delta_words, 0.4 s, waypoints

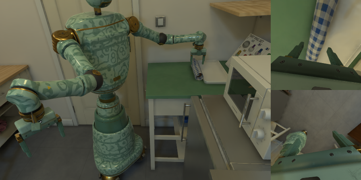R -349 461 455, 0 100 0, -70 0 -72, 110. L 464 575 1368, 0 100 0, 99 0 -12, 79. Base. Camera 1478, -3 50 86, 100 7 0

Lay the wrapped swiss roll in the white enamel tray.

R right 0 L left 11 down 5 away 2 tipnear 2 cw 1 tipright 13 B500500500
